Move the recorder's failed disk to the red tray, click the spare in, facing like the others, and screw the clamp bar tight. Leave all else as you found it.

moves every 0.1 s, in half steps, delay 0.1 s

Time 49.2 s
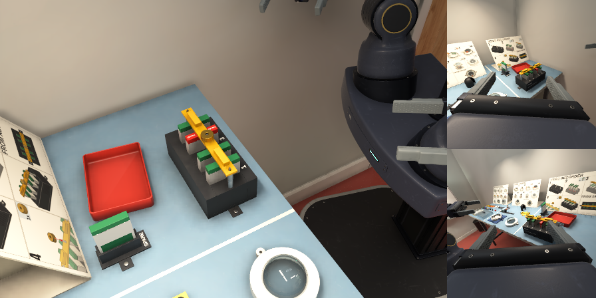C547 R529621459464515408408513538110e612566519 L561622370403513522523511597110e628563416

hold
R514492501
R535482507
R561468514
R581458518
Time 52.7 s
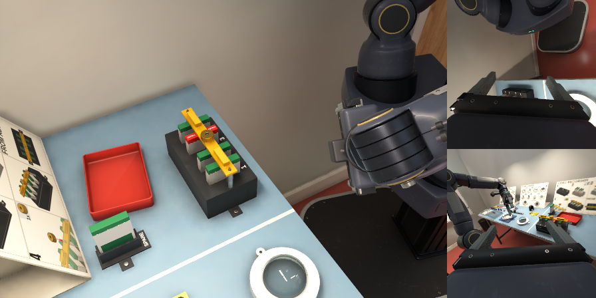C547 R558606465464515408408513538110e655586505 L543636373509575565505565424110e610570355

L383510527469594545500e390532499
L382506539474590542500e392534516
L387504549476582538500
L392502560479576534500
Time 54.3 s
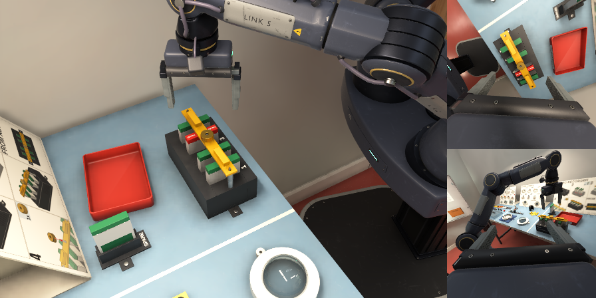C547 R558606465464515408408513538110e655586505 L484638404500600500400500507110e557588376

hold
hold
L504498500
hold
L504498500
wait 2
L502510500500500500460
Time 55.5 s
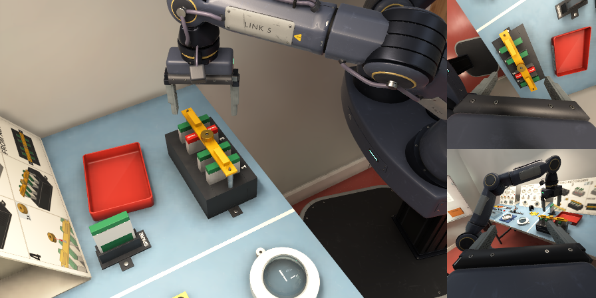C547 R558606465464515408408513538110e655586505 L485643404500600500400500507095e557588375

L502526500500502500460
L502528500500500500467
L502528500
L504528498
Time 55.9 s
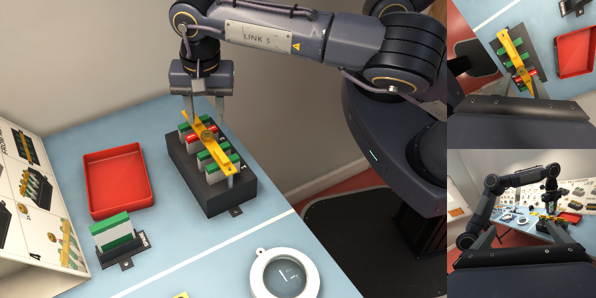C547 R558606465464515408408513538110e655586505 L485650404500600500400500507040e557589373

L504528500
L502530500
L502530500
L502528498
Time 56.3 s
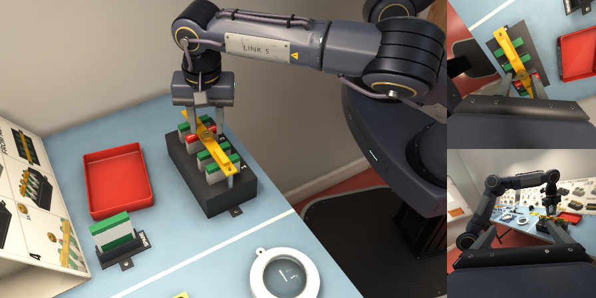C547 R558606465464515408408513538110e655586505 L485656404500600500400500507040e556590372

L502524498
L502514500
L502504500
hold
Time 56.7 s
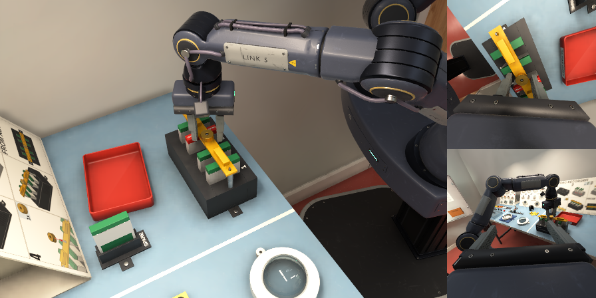C547 R558606465464515408408513538110e655586505 L485660404500600500400500507040e555591371

hold
L502498500500500500460
hold
hold
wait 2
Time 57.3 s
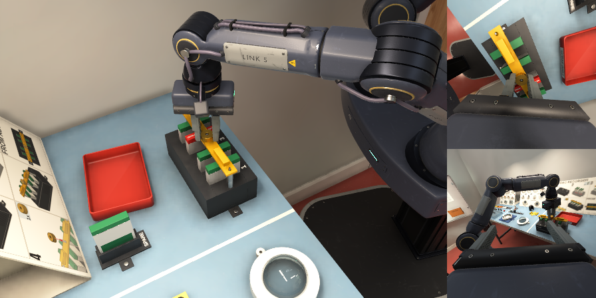C547 R558606465464515408408513538110e655586505 L485660404500600500400500507025e555592371

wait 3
L504498500500456500500
L504498500500408500500
L504498500500386500500
L502498500500384500500e505490515
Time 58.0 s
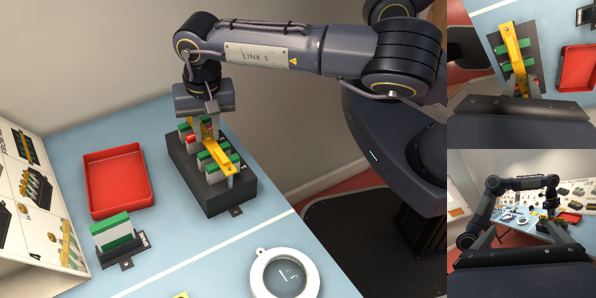C547 R558606465464515408408513538110e655586505 L485660404500600500403500476024e556590373

L502498500500386500500
L502498500500386500500
L502498500500384500500
L502498500500386500500
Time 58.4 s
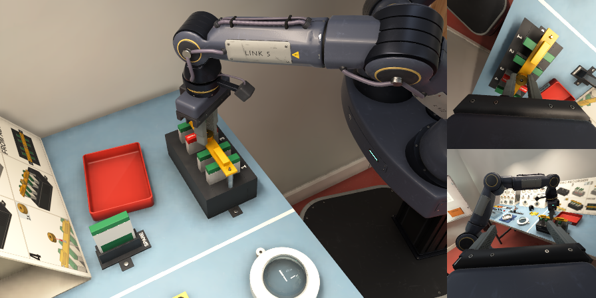C547 R558606465464515408408513538110e655586505 L485660404500600500453500412023e557588377

L502498500500386500500
L502498500500384500500
L502498500500386500500
L502498500500384500500
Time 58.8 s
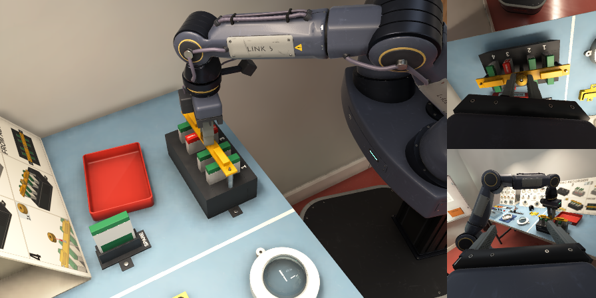C547 R558606465464515408408513538110e655586505 L485660404500600500532500405023e558585381

L502498498500386500500
L502498498500386500500e504494518
L502498498500386500500
L502498498500384500500
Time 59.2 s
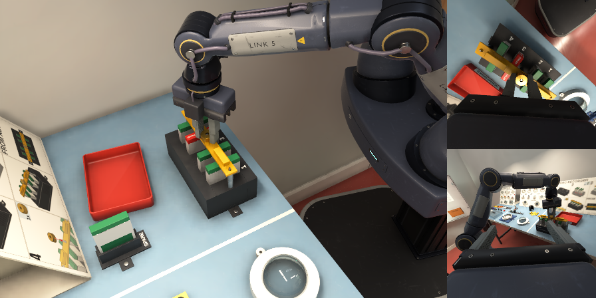C547 R558606465464515408408513538110e655586505 L485660404500600500592500460023e559584386

L502498498500384500500
L502498498500386500500
L502498498500384500500
L502498498500392500500
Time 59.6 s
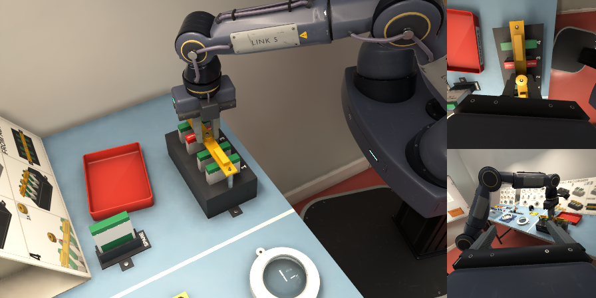C547 R558606465464515408408513538110e655586505 L485660404500600501586500551023e560582393

L502498498498432500500
hold
L502498498500496500500
hold
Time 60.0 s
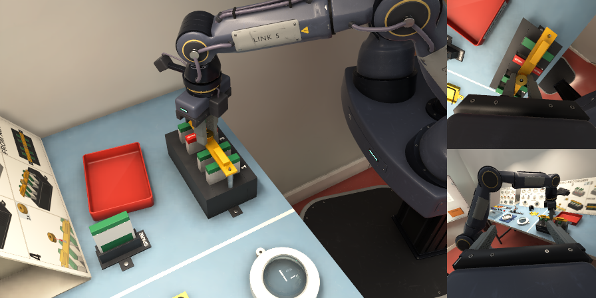C547 R558606465464515408408513538110e655586505 L485660404500600500559500581023e560582395

L502498498500500500511
hold
hold
hold
L502498500500508500500
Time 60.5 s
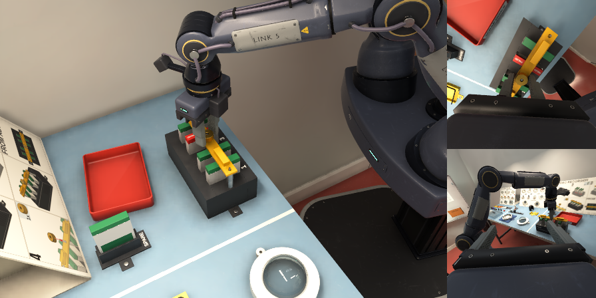C547 R558606465464515408408513538110e655586505 L485660404500600500559500581034e560582395

L502498500500546500500
L502498500500588500500
L502498498500612500500
L502498498500614500500e495506465
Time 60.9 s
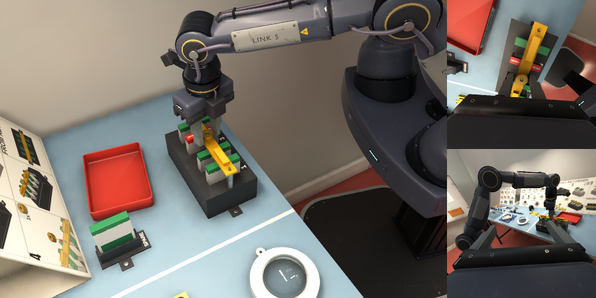C547 R558606465464515408408513538110e655586505 L485660404500600500581500558034e560582393

L502500500500614500500
L502500500500616500500
L502498500500614500500
L502498500500614500500
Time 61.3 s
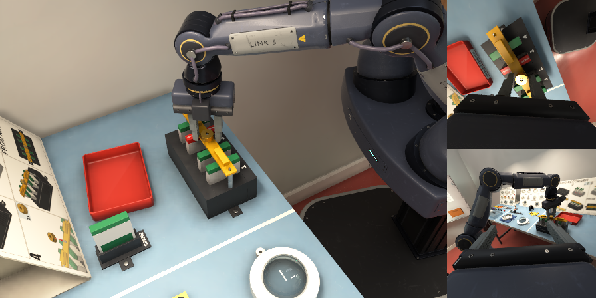C547 R558606465464515408408513538110e655586505 L485660404500600500598500478034e559584387

L502498500500616500500
L502500500500616500500
L502500498500616500500
L502498500500612500500
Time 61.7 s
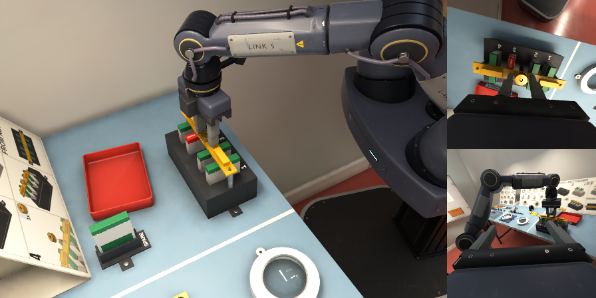C547 R558606465464515408408513538110e655586505 L485660404500600500541500409034e558585381

L502498500500616500500
L502498500500616500500
L502500500500616500500
L502500500500616500500
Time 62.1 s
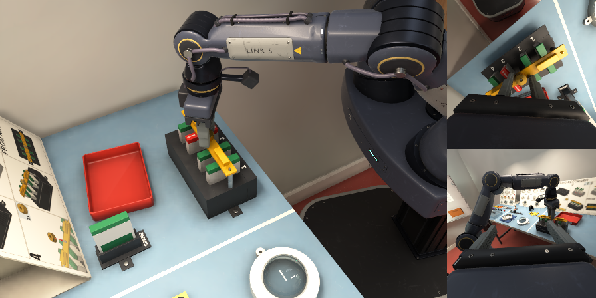C547 R558606465464515408408513538110e655586505 L485660404500600500460500408034e557588377

L502500500500616500500e492516475
L502498500500612500500
L502498498500614500500
L502498500500614500500
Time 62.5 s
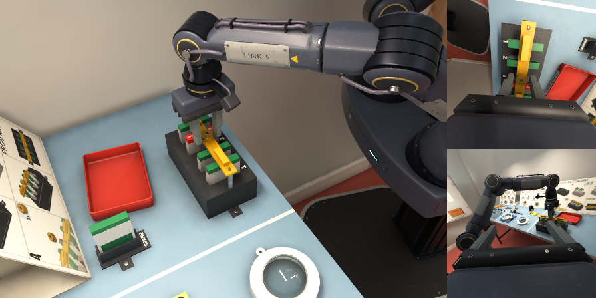C547 R558606465464515408408513538110e655586505 L485660404500600500405500469034e556591372

L502498500500614500500
L502498500500616500500
L502498500500614502500
L502498500500616502500
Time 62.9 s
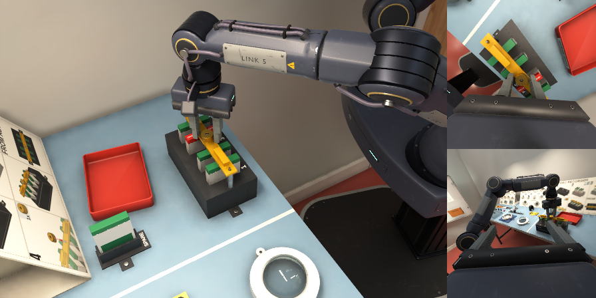C547 R558606465464515408408513538110e655586505 L485660404500600500413500549034e555594369

L502500498500614500500e492520481
L502500500500616500500
L502500500500616500500
L502498500500606500500
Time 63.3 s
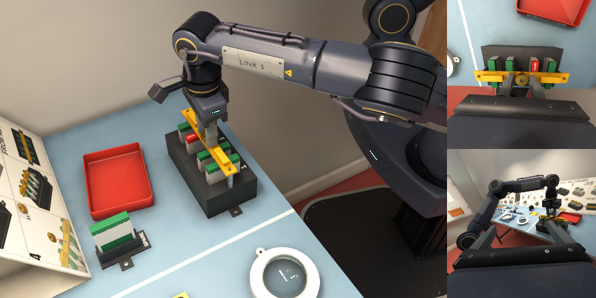C547 R558606465464515408408513538110e655586505 L485660404500600500468500595034e553597366

L502498500500570500500
hold
hold
L502498500500500500500
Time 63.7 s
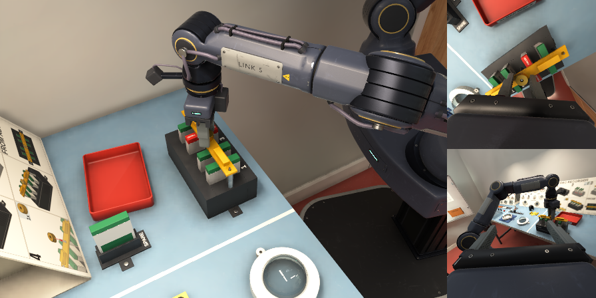C547 R558606465464515408408513538110e655586505 L485660404500600500519500598034e553598365

hold
hold
L502498500500500500466
hold
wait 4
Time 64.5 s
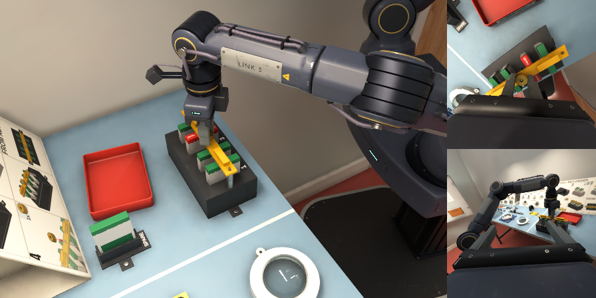C547 R558606465464515408408513538110e655586505 L485660404500600500519500598025e553598365

L502498498500492500500
L502498498500452500500
L502498498500410500500
L502498498500388500500e507488509
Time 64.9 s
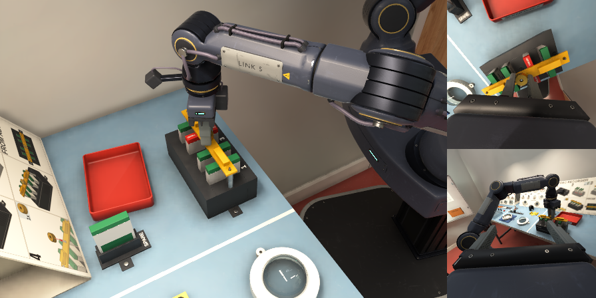C547 R558606465464515408408513538110e655586505 L485660404500600500497500600025e553598366

L502498498500386500500
L502498500500386500500
L502498500500384500500
L502498500500384500500
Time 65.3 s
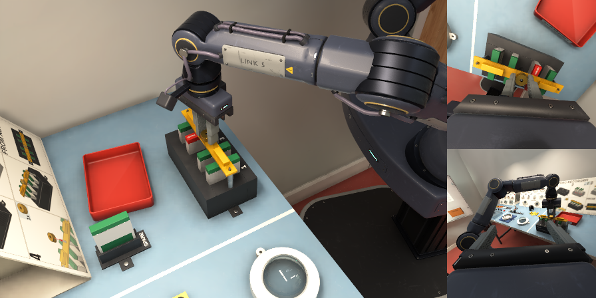C547 R558606465464515408408513538110e655586505 L485660404500600500424500565025e554595368

L502498500500384500500
L502498500500384500500
L502498500500384500500e505488515
L502498500500382500500
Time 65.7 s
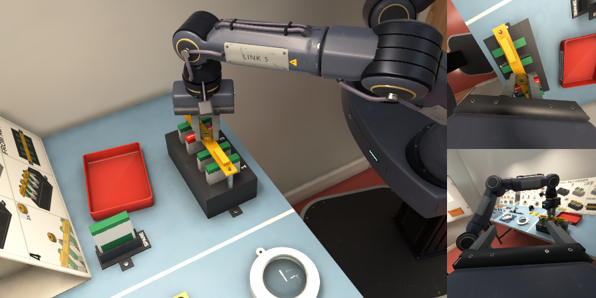C547 R558606465464515408408513538110e655586505 L485660404500600500403500478025e556591372

L502498500500384500500
L502498500500384500500
L502498500500386500500
L502498498500386500500
